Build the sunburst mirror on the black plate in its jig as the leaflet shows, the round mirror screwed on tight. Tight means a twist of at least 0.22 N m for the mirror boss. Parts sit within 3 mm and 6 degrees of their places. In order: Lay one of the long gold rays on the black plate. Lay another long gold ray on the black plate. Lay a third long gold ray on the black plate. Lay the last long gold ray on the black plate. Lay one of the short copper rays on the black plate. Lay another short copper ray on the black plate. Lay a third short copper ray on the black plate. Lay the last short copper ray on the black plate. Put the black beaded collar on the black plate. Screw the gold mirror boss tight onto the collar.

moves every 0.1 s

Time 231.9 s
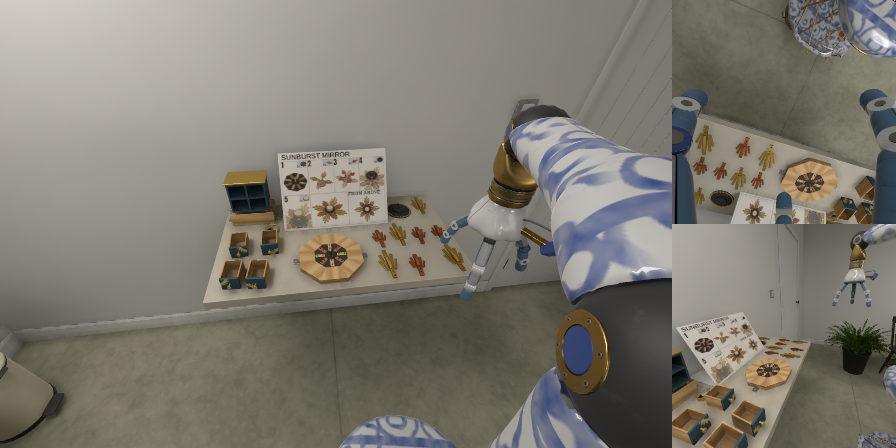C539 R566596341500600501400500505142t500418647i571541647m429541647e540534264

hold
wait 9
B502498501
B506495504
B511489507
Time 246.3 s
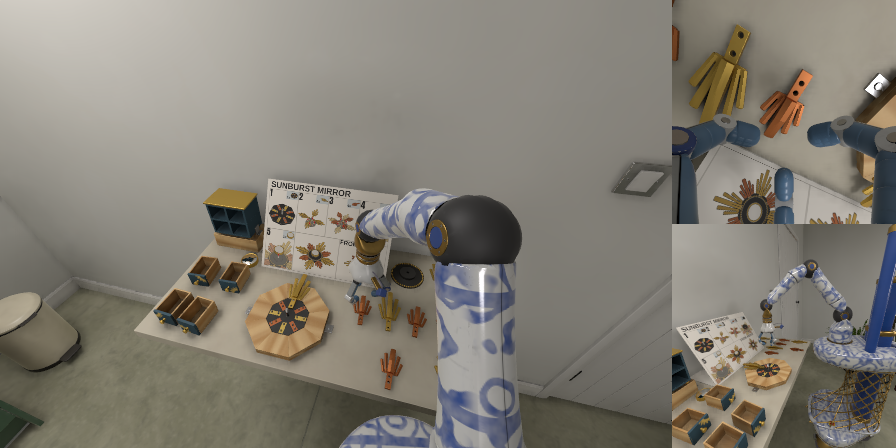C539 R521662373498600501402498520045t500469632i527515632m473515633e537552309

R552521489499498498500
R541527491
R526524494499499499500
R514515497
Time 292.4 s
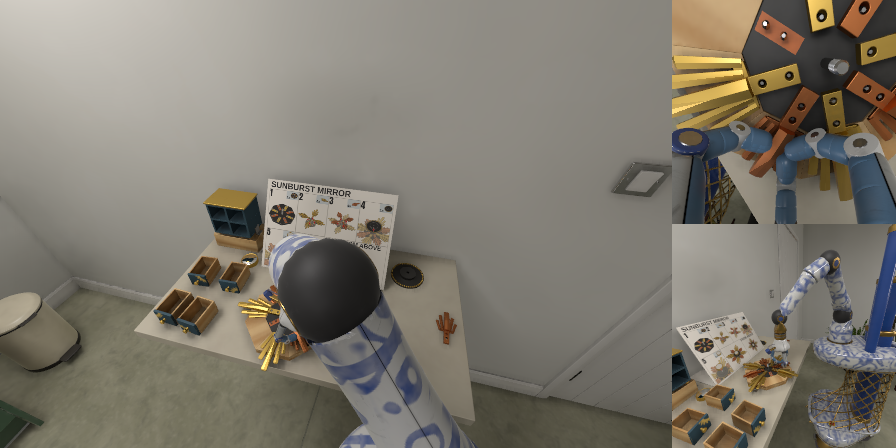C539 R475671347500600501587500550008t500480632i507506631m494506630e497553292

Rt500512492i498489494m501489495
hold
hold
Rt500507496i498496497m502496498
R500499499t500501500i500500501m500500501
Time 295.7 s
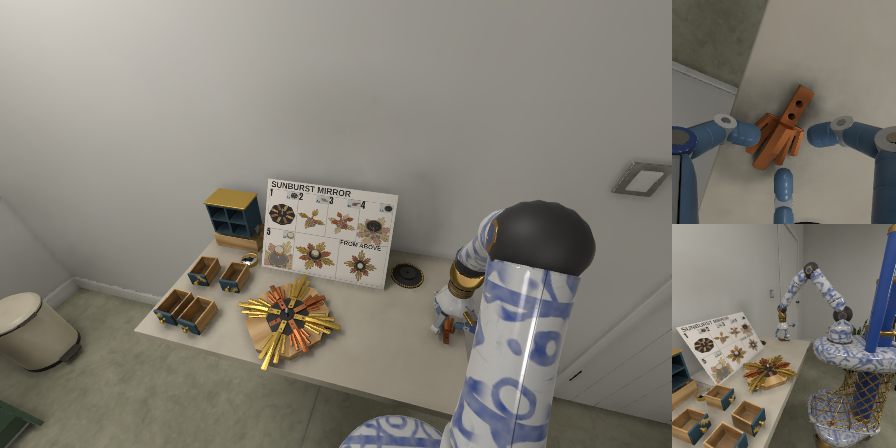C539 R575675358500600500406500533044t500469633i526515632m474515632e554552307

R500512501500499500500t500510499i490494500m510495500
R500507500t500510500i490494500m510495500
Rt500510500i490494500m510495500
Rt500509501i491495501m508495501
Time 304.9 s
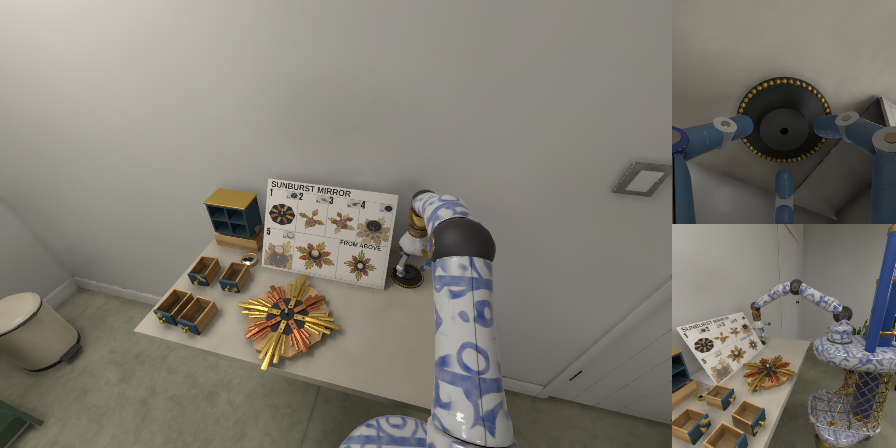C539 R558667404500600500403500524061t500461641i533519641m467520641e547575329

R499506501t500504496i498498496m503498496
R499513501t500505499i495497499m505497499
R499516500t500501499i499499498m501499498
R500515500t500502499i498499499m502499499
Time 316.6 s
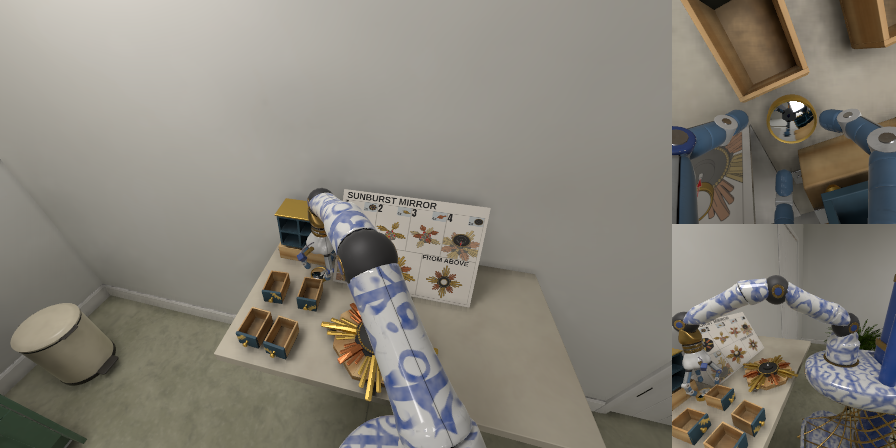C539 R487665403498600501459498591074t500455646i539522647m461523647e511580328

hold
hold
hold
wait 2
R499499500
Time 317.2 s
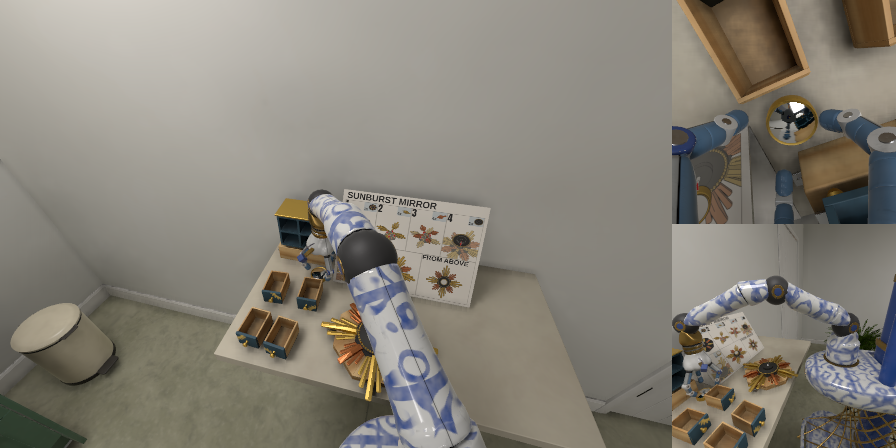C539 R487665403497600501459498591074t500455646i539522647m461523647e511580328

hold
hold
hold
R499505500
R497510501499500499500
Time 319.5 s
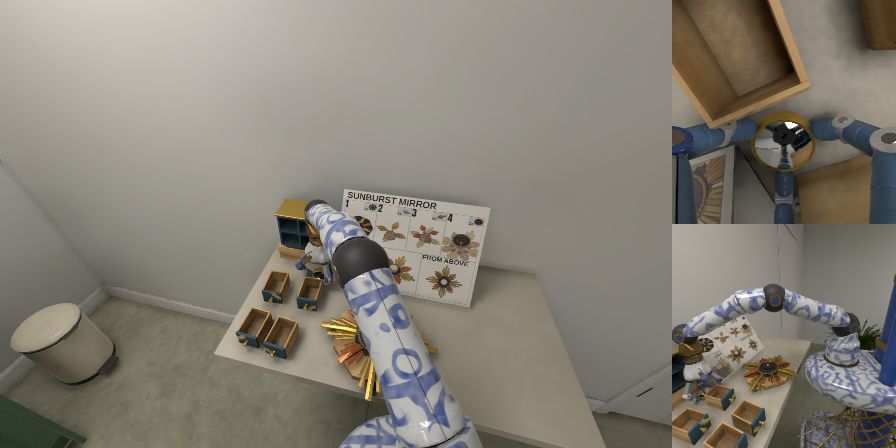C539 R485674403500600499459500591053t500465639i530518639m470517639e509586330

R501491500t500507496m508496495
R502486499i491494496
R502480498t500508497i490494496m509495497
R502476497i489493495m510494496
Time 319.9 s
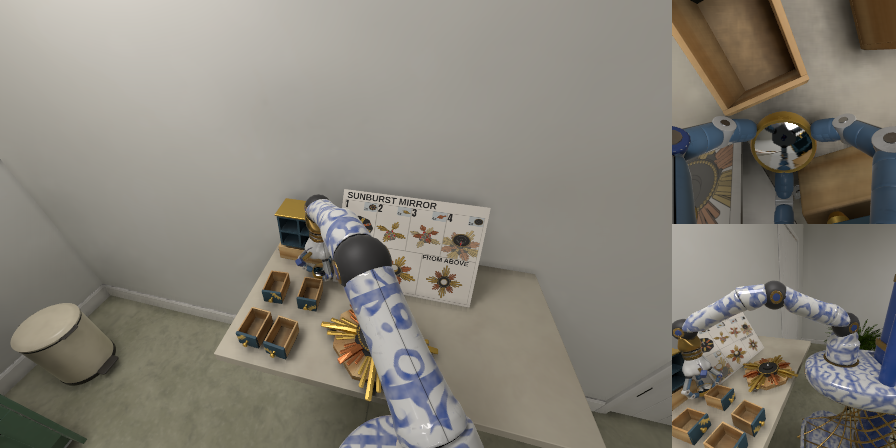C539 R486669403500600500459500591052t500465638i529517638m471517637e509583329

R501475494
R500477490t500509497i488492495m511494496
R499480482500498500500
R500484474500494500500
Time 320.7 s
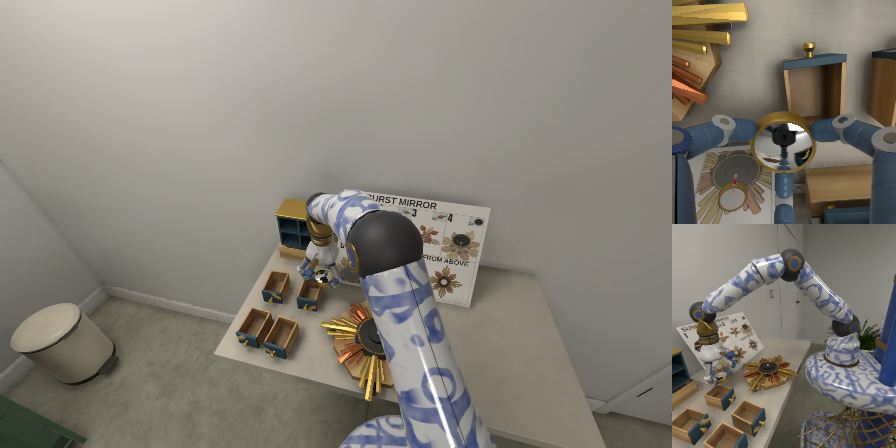C539 R491657383499600501428499570052t500465638i529517637m471517637e515559314

R533499456499444500500
R535500457499441500500
R536500459499440500500
R536500462499439500500e526481475
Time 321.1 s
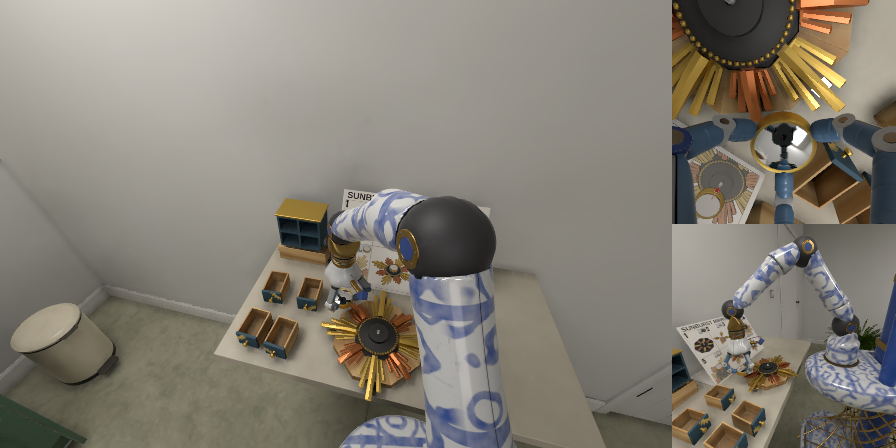C539 R505657365500600501400500493052t500465638i529517637m471517637e528548303

R534500465499440500500e522484477
R531501468499440500500
R528502473499439500500
R523503478499440500500
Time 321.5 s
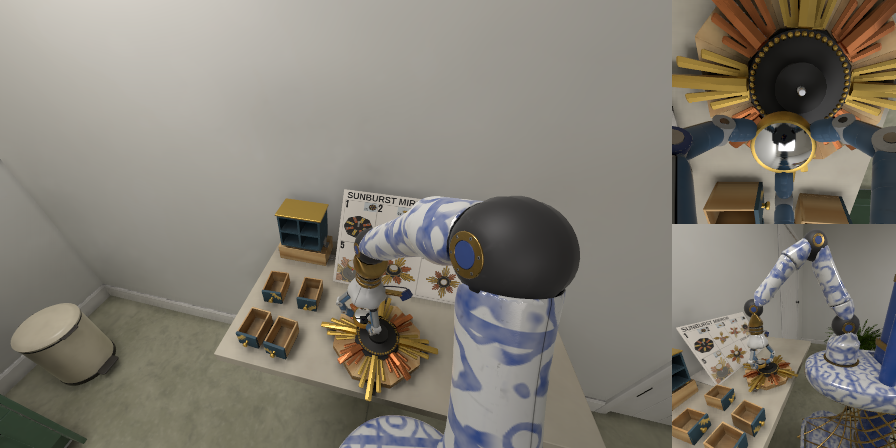C539 R518658351500600500442500419052t500465638i529517637m471517637e537542294

R518503484500443500500
R514502488500448500500
R509502492499459500500
R505501495499470500500e514502500
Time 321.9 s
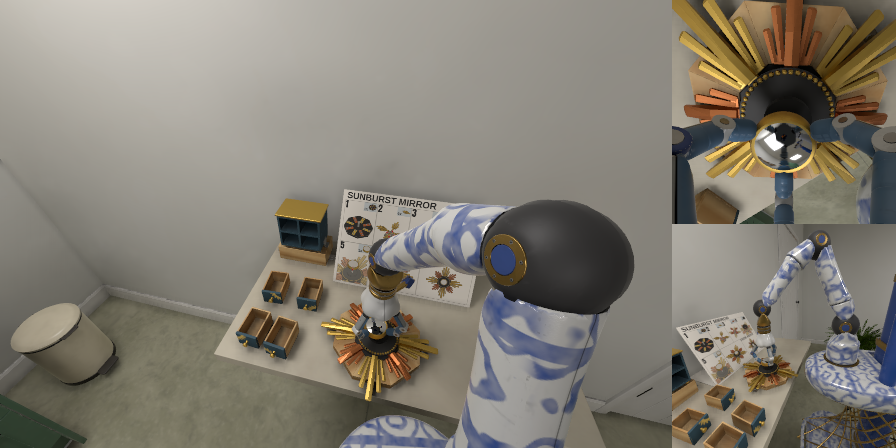C539 R524659346500600500512500401052t500465638i529517637m471517637e542541290

R502500498500484501500e513502501
hold
hold
hold
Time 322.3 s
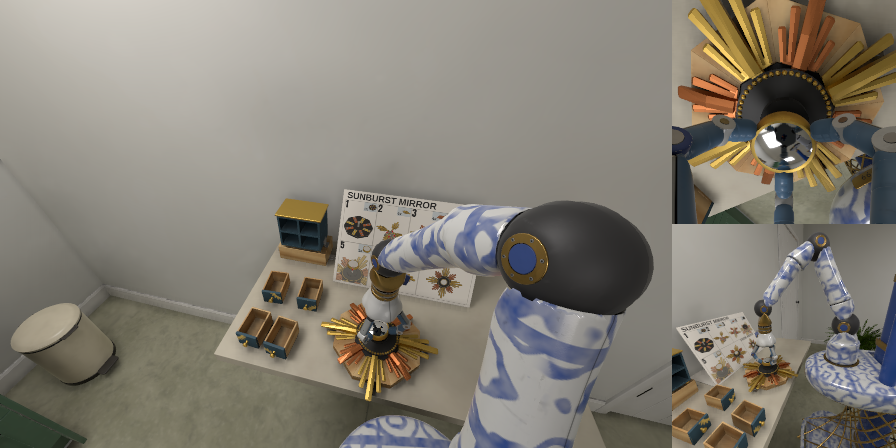C539 R525659345500600500526500404052t500465638i529517637m471517637e546541290

R503501502500501500500
R505503503500502500500e506503504
R504504503500503500500e507504505
R502504501e506503505
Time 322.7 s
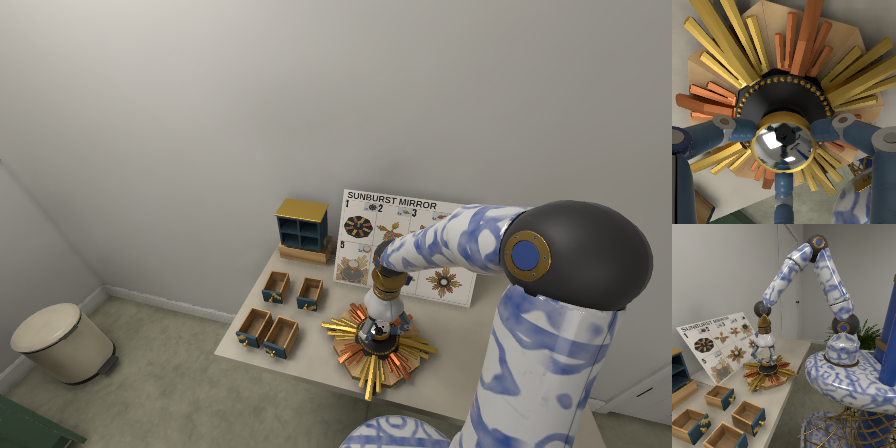C539 R526660346500600500524500403052t500465638i529517637m471517637e548542292

R500504500500502500500e504502504
R500504500e504503504
R500503500e505503503
R500502500i488492494e505502503
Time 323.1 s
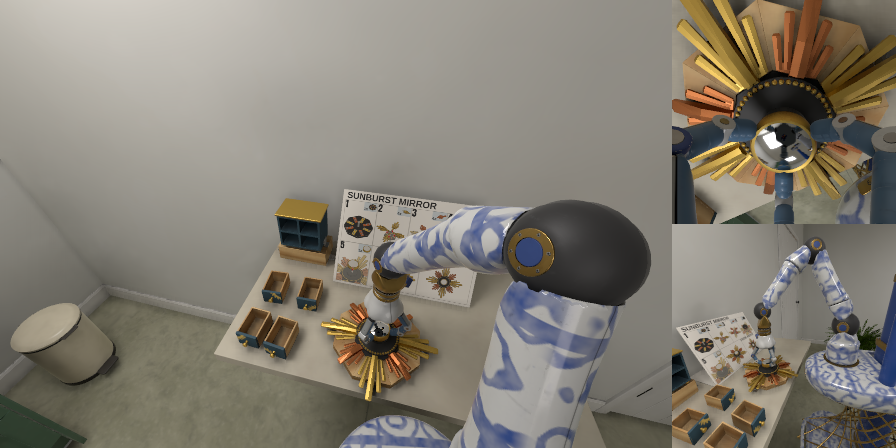C539 R526662346500600500522500403052t500465638i529517637m471517637e550543293

R500502500e503501502
R500501500500505500500
R500501500500525499500
R500500500500547499500
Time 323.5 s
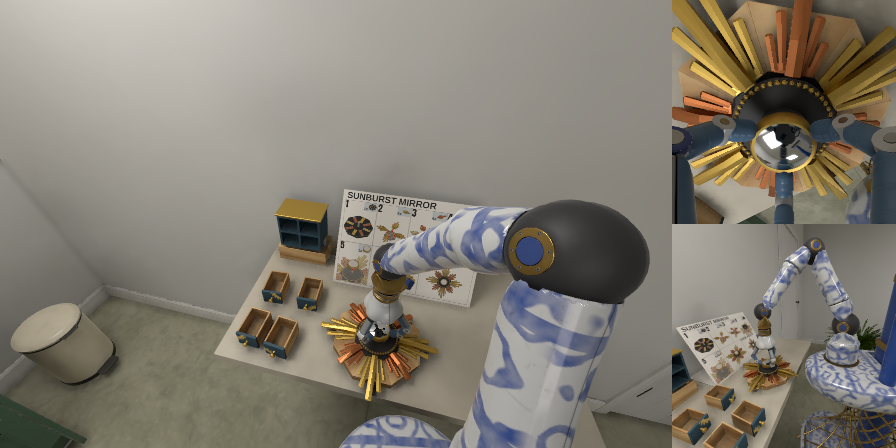C539 R526663346500600500508500400052t500465637i529517637m471517638e549543294

R500500500500559499500
R500500500499561500500
R500500500499561500500
R500500500499561499500
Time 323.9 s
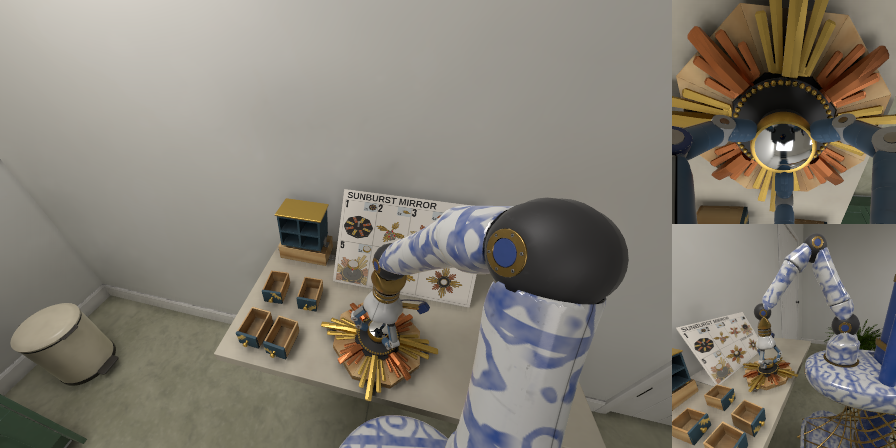C539 R526663346500600500429500430052t500465637i529517637m471517638e544542293

R500500500499561499500
R501500500500561499500
R501500500500561499500
R501500500500561499500
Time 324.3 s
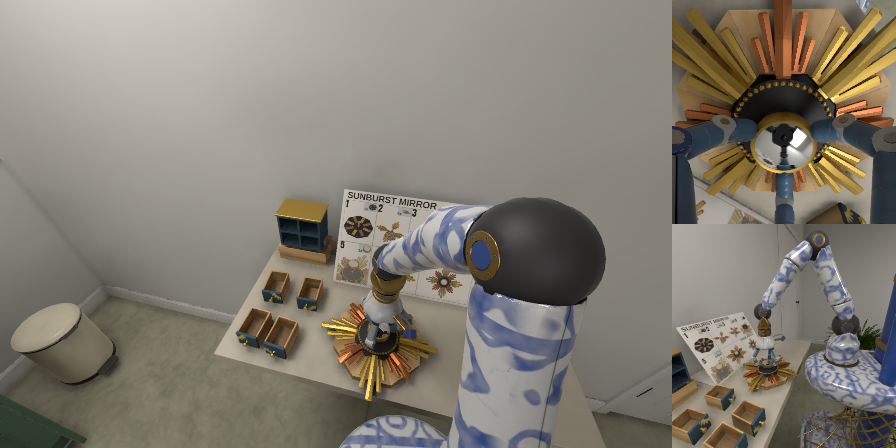C539 R526663346500600500401500511052t500466637i529517637m471517638e539541292

R501500500499561500500
R501500500500561500500
R501500500500562499500
R501500500500561499500
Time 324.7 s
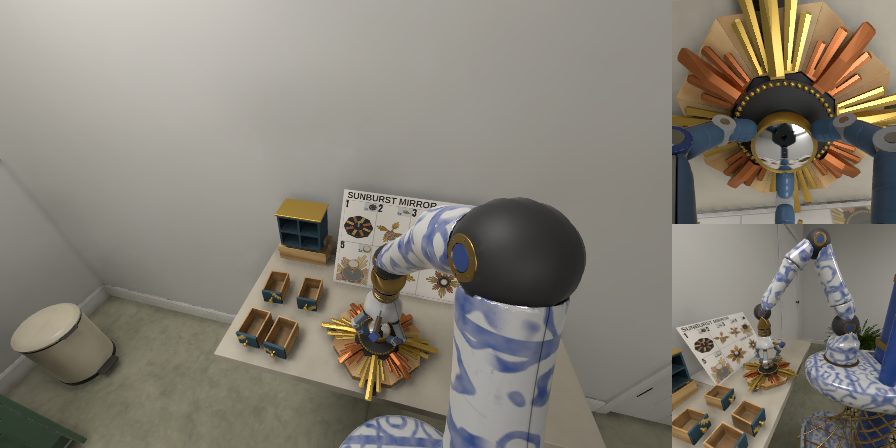C539 R526663346500600500447500585052t500466637i530517637m472518638e535541292

R501500500500561500500
R501500500500561500500
R501500500500561499500
R501500500500561499500m509492496
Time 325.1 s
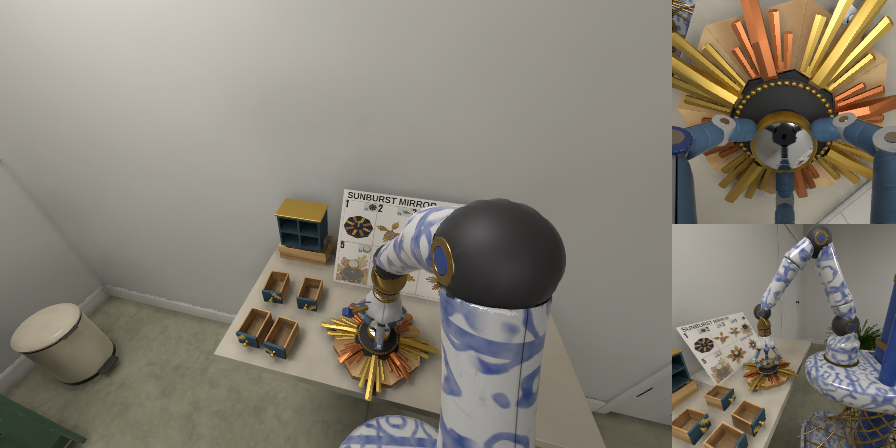C539 R526663346500600500532500595052t500465638i530516637m472517637e531541292

R501500500500561499500
R501500499500561499500
R500500499500561499500
R500500499500561499500
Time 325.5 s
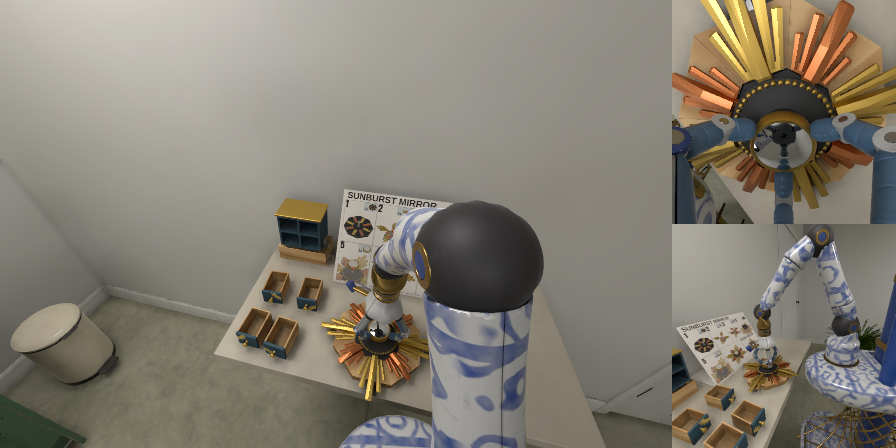C539 R526663346500600499594501534052t500465638i530516637m472516638e527541291

R501500500501561499500
R501500500501561499500
R500500500500561499500
R500500500500557499500
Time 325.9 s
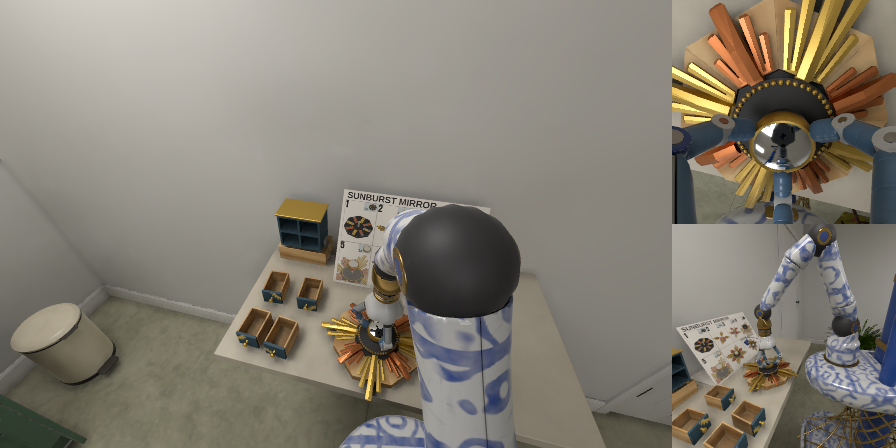C539 R526663346499600500586501449052t500465638i529516637m471516638e522542291

R501500500500536499500
R501500500500514499500
Ri489492495m511495496
hold
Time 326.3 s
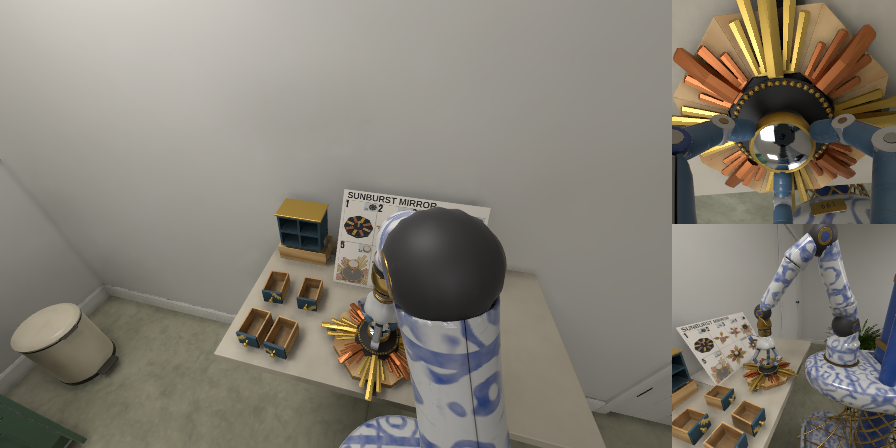C539 R526663346500600500564500423052t500465638i529516637m471516638e520542290

Rt500507498i492494497m509496497
R500500501500498500500t500502499i497498499m503498499
R499500501500495500500t500499501i500500501m500500501
R499500501500486500500t500499502i501500502m499500502
R499500500500475500500t500498503i502500503m499501503
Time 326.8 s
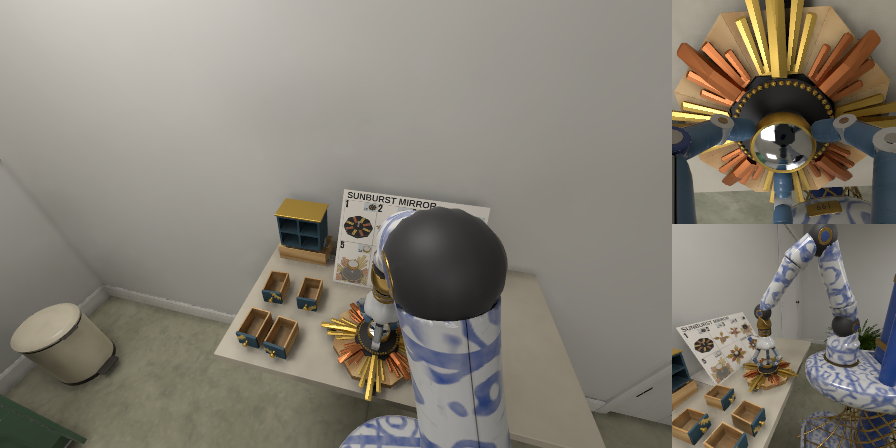C539 R526663346500600500571500429055t500463639i530518638m469517639e520542290

R500500500499460500500t500498503i502500504m498501504
R500500500499447500500t500498503m499501504
R500500500500440501500m499500502
R500500500500439501500t500498502i501501501m500501500
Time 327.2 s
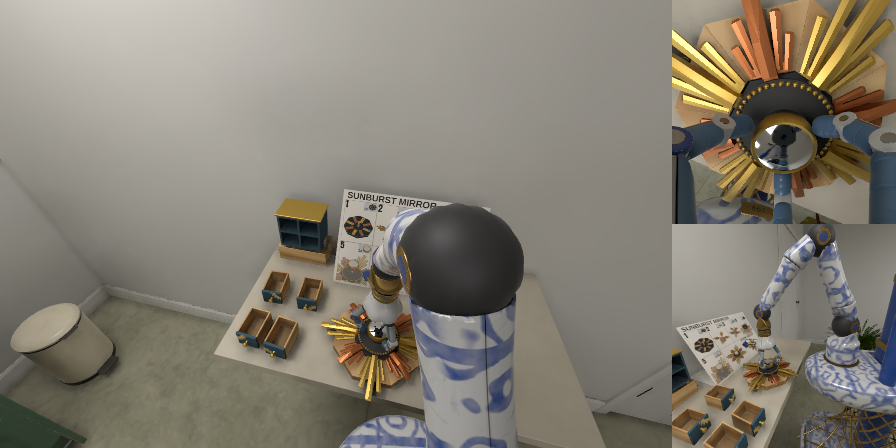C539 R526663346500600500600500492060t500461642i532518642m467518643e524542291

R500500500500438501500t500498500i502501500m499501499
R500500500500438501500t500499500i502501500m499502499
R500500500500439501500i502501500
R500500500500439501500
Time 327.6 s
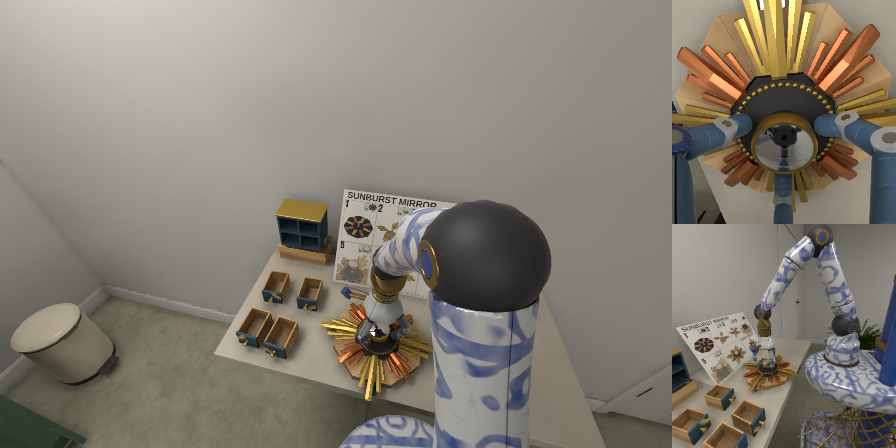C539 R526663346500600500568500573063t500460643i534519642m466519642e529541291

R500500500500439501500m499501500
R500499500500439500500
R500499500500439500500
R500500500499439501500
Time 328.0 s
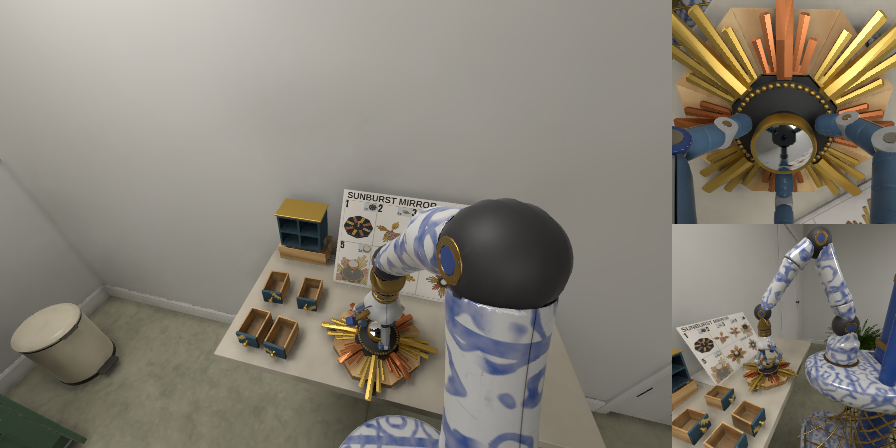C539 R526663346500600500486500599064t500460643i534520642m465520642e533541292

R500500500499439501500
R500500500500439501500
R500500500500438501500
R500500500500439501500
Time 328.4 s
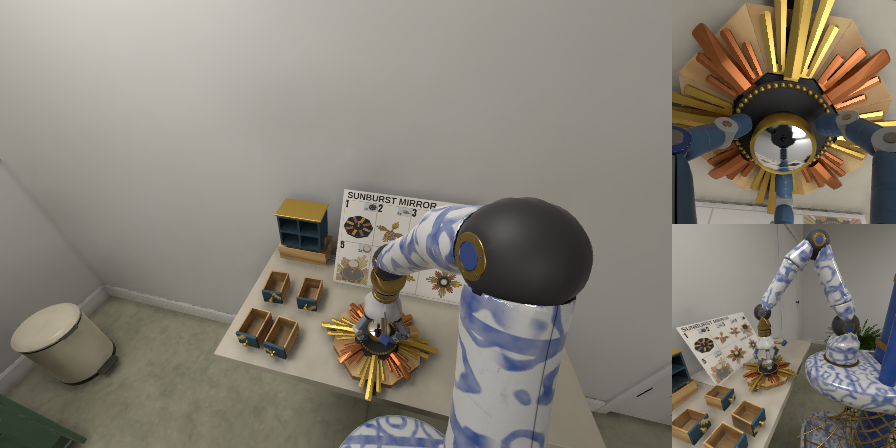C539 R526663346500600500414500551064t500460643i534520642m465520642e538541293

R500500500500439501500
R500500500500439500500
R500499500501439501500
R499499500500439501500
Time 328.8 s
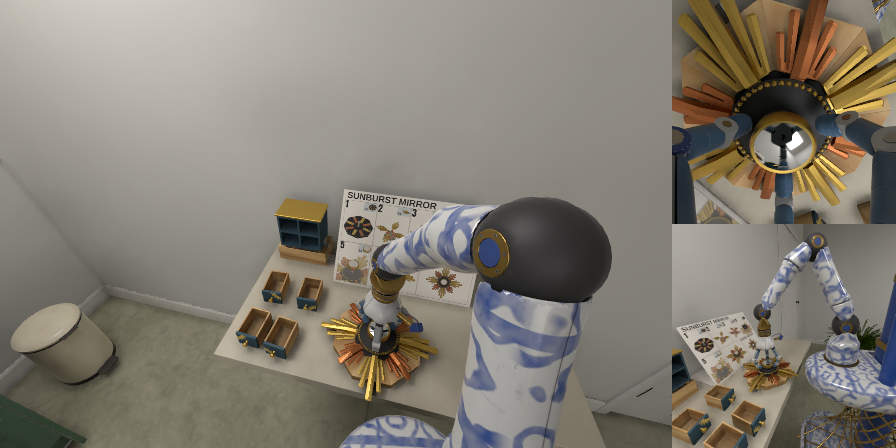C539 R526663346500600500407500464064t500460643i534520642m465520642e542542293

R500500499500439501500
R500500500500439501500
R500500500501439501500e510502501
R500499500501443501500
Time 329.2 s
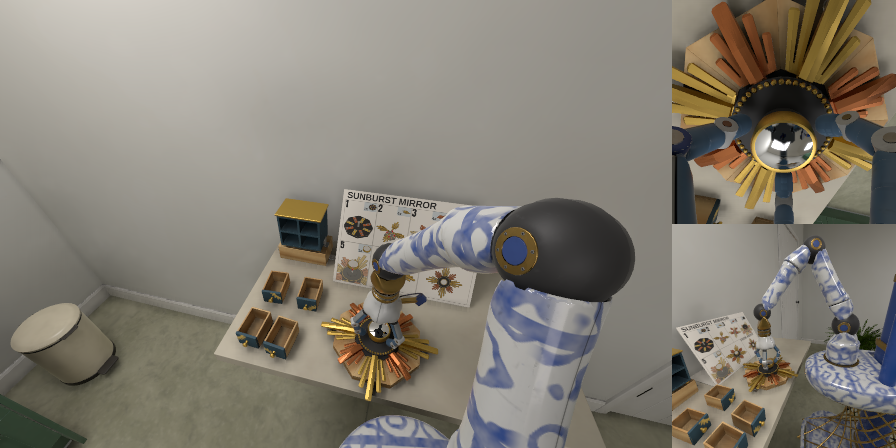C539 R526663346500600500469500405064t500460643i534520642m465520642e547543294

R500499500501464500500
R500500500500486500500
R500500500
hold
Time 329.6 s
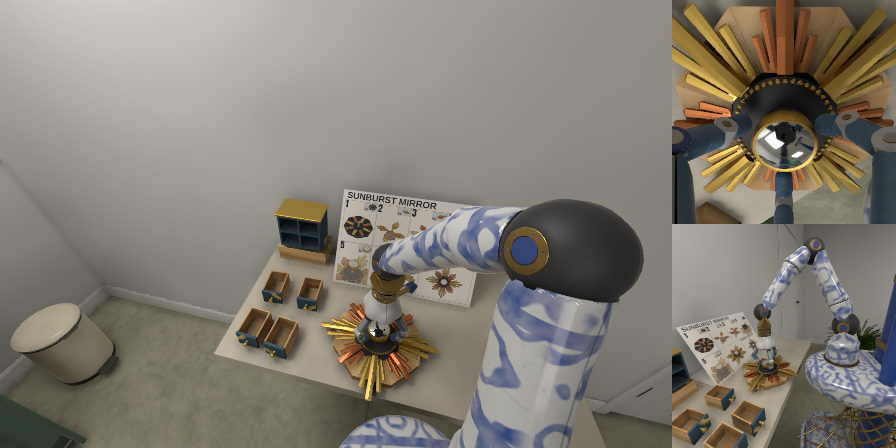C539 R526663346500600500502500400064t500460643i534520642m465520642e549543294

Rt500502497i498499497m502499497
R500500500500502500500t500506493i496498494m504498494
R500500500500504500500i496498494m504498494
R500500500500513500500i499500499m504498494
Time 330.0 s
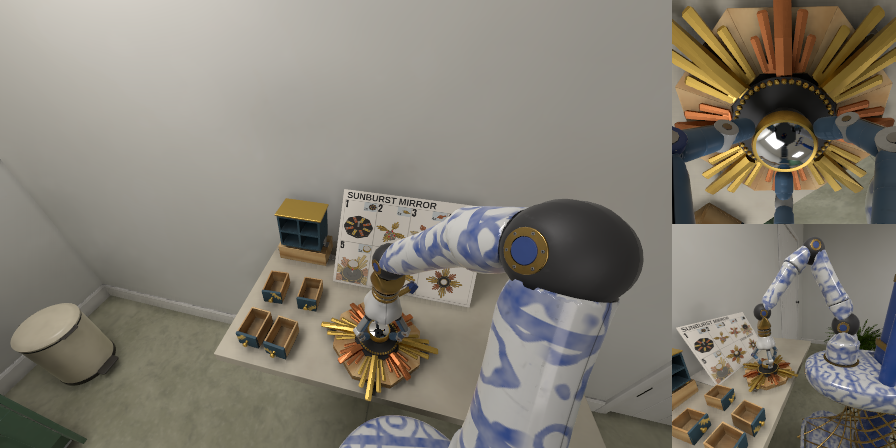C539 R526663346500600500499500400056t500464637i532519638m469518637e549543294

R500500500500524500500t500501500i499499500m501500500
R500500500500540499500t500501503i495497499m504498500
R500500499500553499500t500504502i490494496m507495499
R500500500500560499500t500507501i488493496m510493497
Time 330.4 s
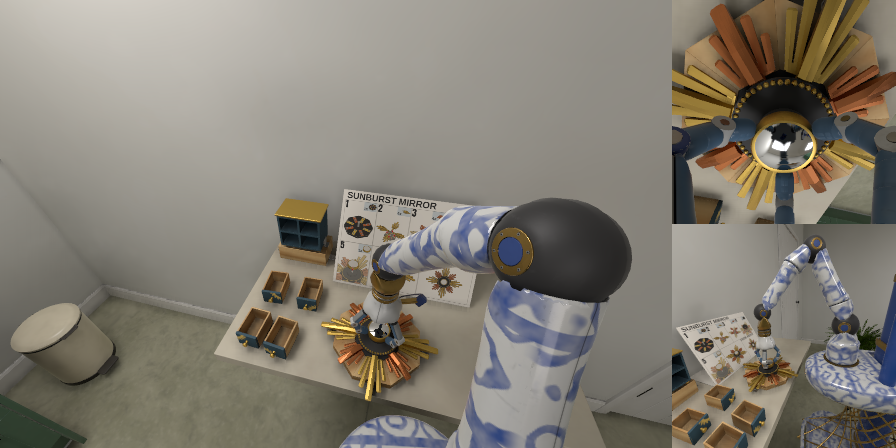C539 R526663346500600500447500415054t500464639i531517637m471517636e545542293

R500500500500561500500i489495496
R500500500499562500500
R500500500499562499500t500507498
R500500500499561499500i490496497
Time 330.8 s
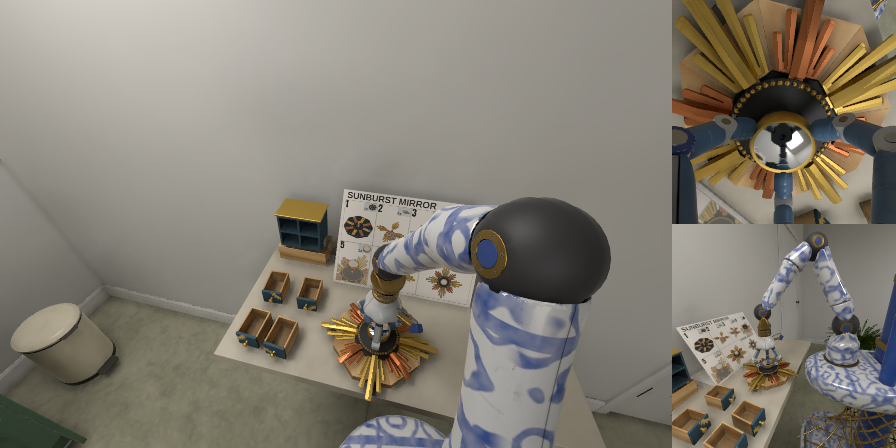C539 R526663346500600500401500488052t500465640i530517637m471516637e540542293

R500500499500561499500
R500500499500561500500
R500500499500561500500
R500500500500561499500
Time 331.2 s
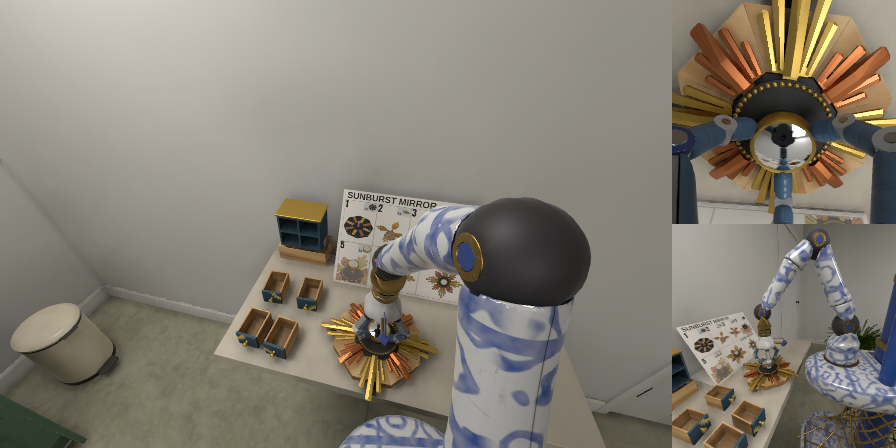C539 R526663346500600500428500570052t500465640i530517637m470516637e536541292

R500500500500562499500
R500500499500562500500
R500500499500561500500
R500500499500561499500t500507497i491495497m511495496
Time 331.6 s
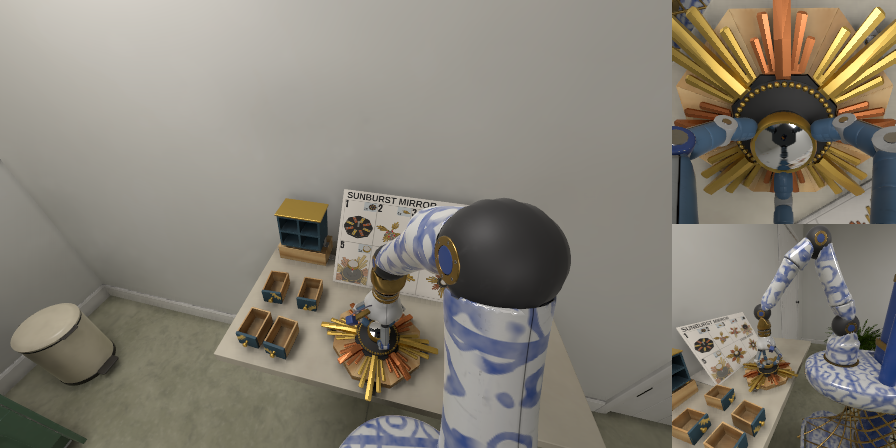C539 R526663346500600500510500600052t500465640i530517637m470516637e532541292

R500500500500561499500
R500500500500561499500
R500500500500561499500
R500500500501561499500
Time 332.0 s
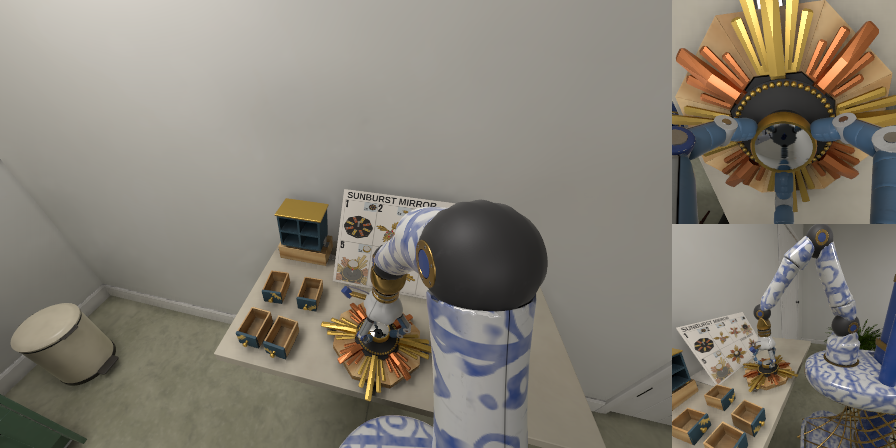C539 R526663346500600499584500555052t500466640i530517638m471517637e527542291

R500500500501561499500
R500500500500561499500
R500500500500562499500
R500500500500561499500
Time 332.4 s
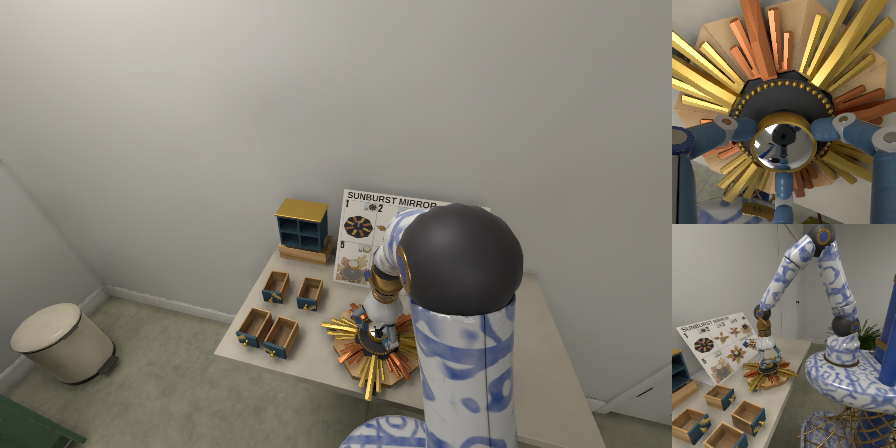C539 R526663346500600500595500469052t500466639i530517638m471517637e523542291

R500500500501557499500
R500500501500536499500t500507498i491497498
R500500501500514500500
hold
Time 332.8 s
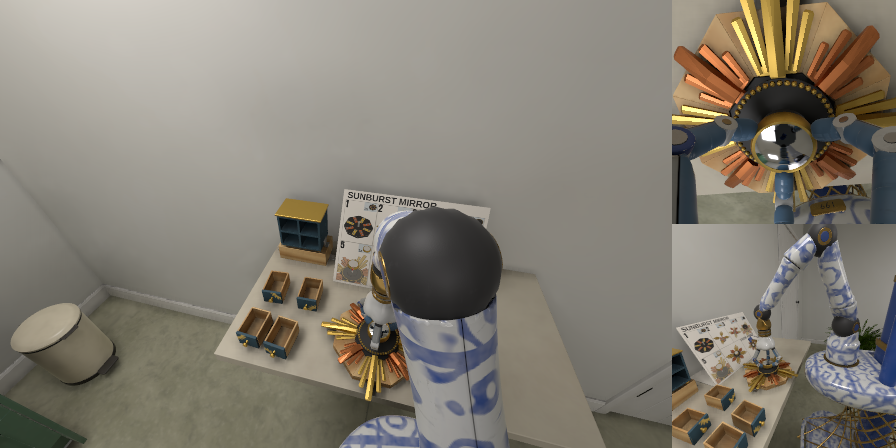C539 R526663346500600500565500424052t500466639i530518638m471517637e519543291

hold
R501500500500498500500t500507497i493497498m508495497
R501500500500496500500t500502499i498499499m503498499
R500500500500487500500t500499501i500500501m500500501
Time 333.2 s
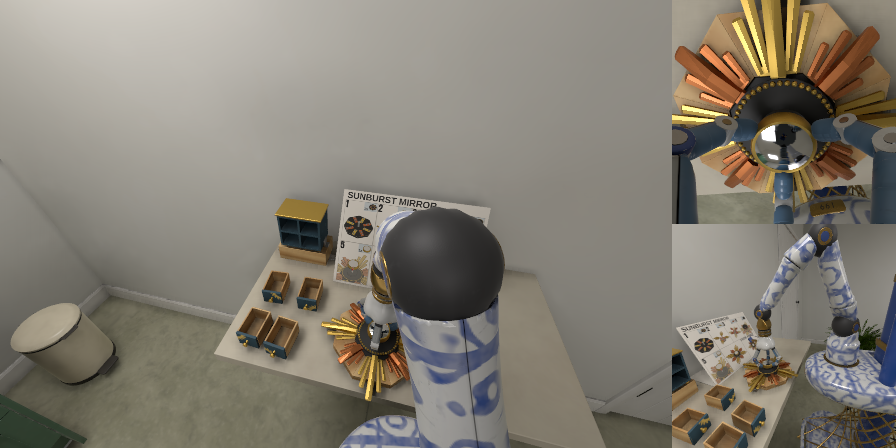C539 R526663346500600500566500425053t500466639i530518638m470517637e520542290

R500500500500475500500i501500502m499501502
R500500500500459500500t500498503i502501503m499501503
R500501500499446501500t500497504i502501504m499502504
R501500500499440501500t500498503i502501504m499501504
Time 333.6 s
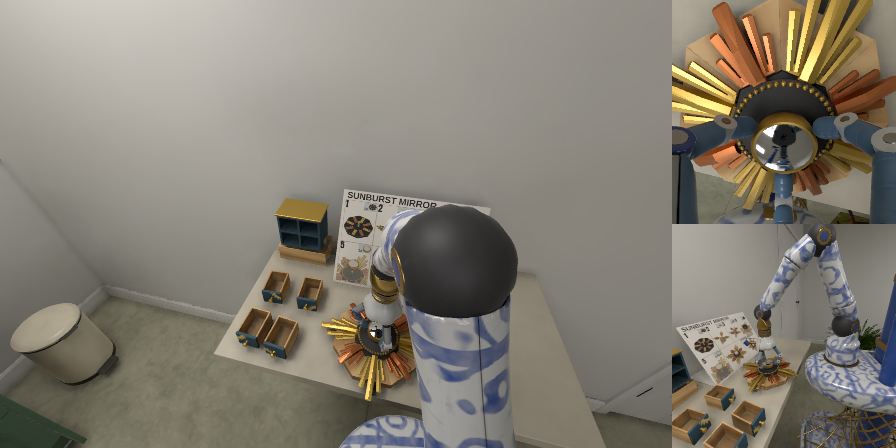C539 R526663346500600500596500471058t500463642i532519641m468518640e523542291

R500500500500439501500i501500502m499501503
R500499500500439501500t500499499i501500500m498501501
R500500500500439501500t500498499i501500499
R500500500500439501500
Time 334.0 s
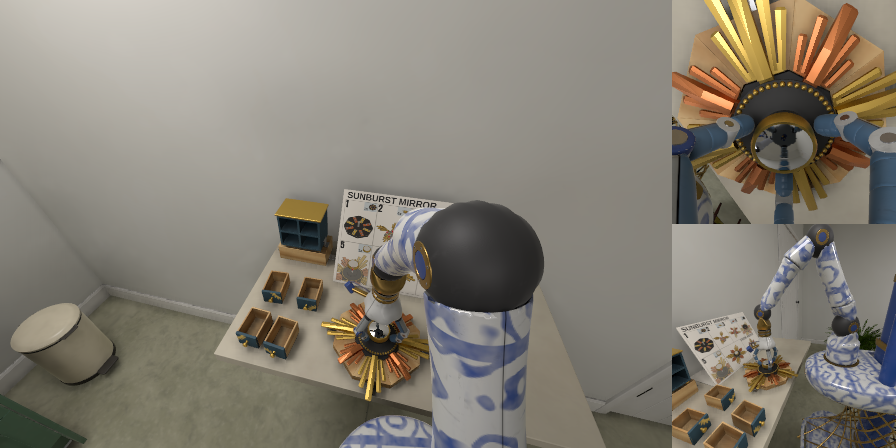C539 R526663346500600500583500556062t500461643i534520643m466520643e528541291

R500500500500439501500i501501500
R500500500500439501500t500499500m499500500
R500500500500439501500
R500499500500439500500i501500500
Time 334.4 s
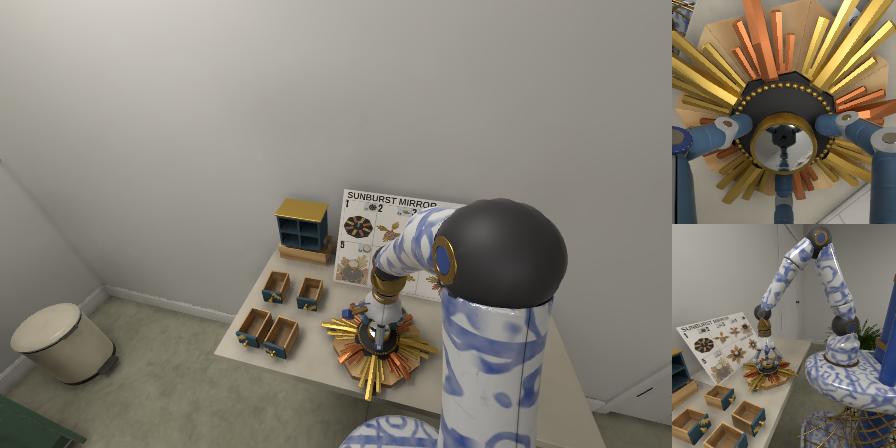C539 R526664346500600500508500600064t500460643i534520643m465520643e532541292

R500499500500439500500
R500500500499439501500
R500500500499439501500
R500500500500439501500
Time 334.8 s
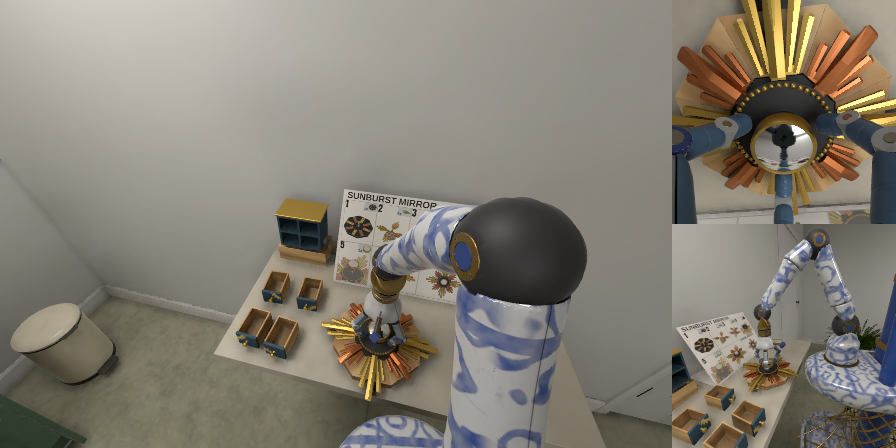C539 R526663346500600499427500569064t500459643i535520643m465520643e536541292

R500500500501439501500
R500500500500439501500
R500500500500439500500
R500500500500439500500
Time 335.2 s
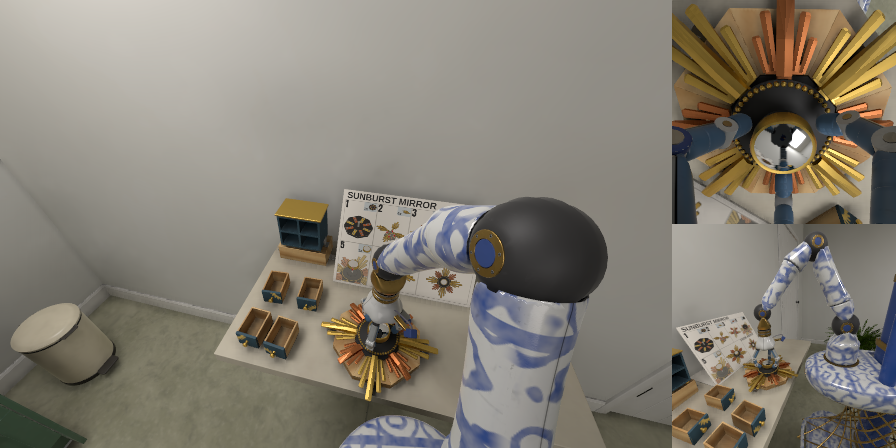C539 R526664346500600500401500486065t500459643i535520643m465520643e541542293

R499499500500439501500
R500499500500439501500
R500500500500439501500e510501501
R500500500501439501500
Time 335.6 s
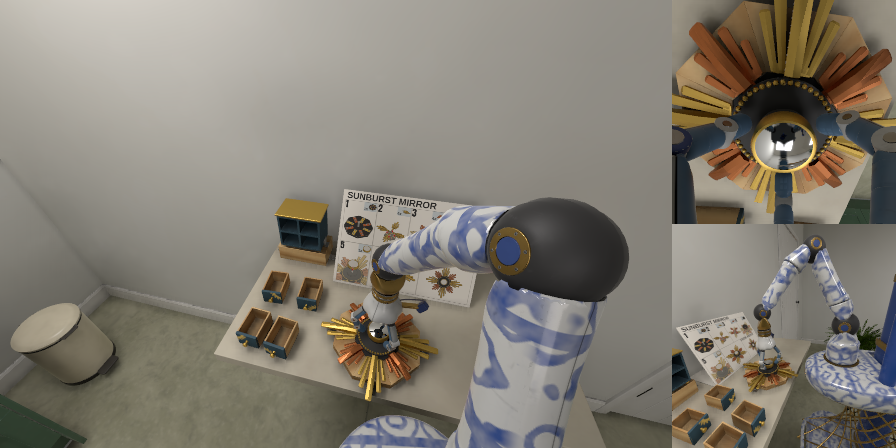C539 R526663346500600499449500414065t500459643i535520643m465520643e546543294

R500500500501443501500
R500499500500464501500
R500500500500486500500
hold
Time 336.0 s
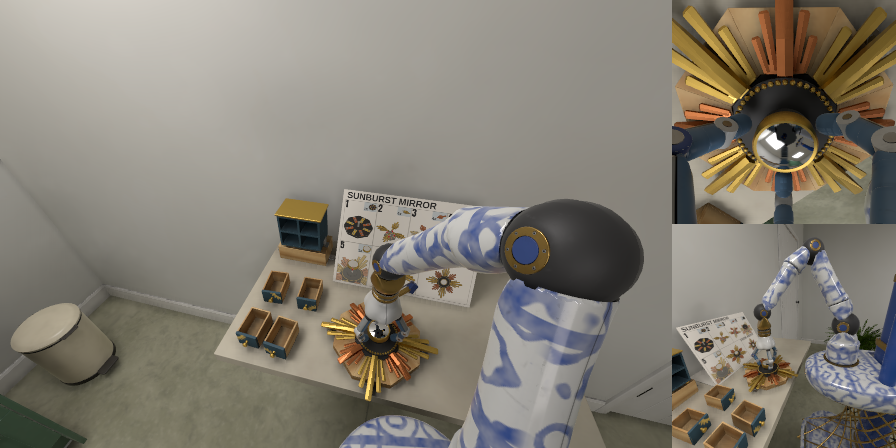C539 R526663346500600500501500400065t500459643i535520643m465520643e549543294

hold
R500499500500502500500t500502498i498499497m502499497
R500499500500504500500t500505494i496498494m504498494
R500500500500513500500t500506493i496498494m504498494
